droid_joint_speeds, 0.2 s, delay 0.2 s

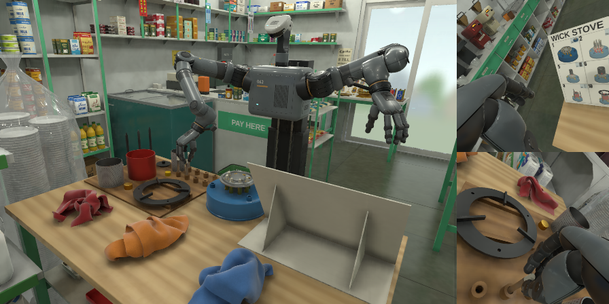R joints 93 70 -110 116 -128 65 -71, 511 -212 108, 0 0 -100, 88 -48 0, 5, tips 17 35 123, 25 59 125, 6 53 125, -13 40 67. L joints 71 139 -75 116 -91 59 -132, 399 522 332, 0 0 -100, -70 -71 0, 96, tips 17 13 122, 29 -106 123, 6 -107 125, -18 -107 121. Torso joints 684. Camera 1417 636 579, -78 -53 -33, -57 82 2

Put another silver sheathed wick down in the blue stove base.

[0.07, 0.08, 0.02, 0.06, 0.08, 0.03, -0.07, 1.00, 0.005, 0.006, -0.001, -0.001, 0.000, -0.001, 0.000, -0.003, -0.005, 0.000, 0.000, 0.000, 0.00, 0.01, 0.00, 0.01, 0.00, 0.00, 0.00, 0.00, 0.000, 0.000, 0.000, 0.000, 0.000, 0.000, 0.000, 0.000, 0.000, 0.000, 0.000, 0.000, 0.000]
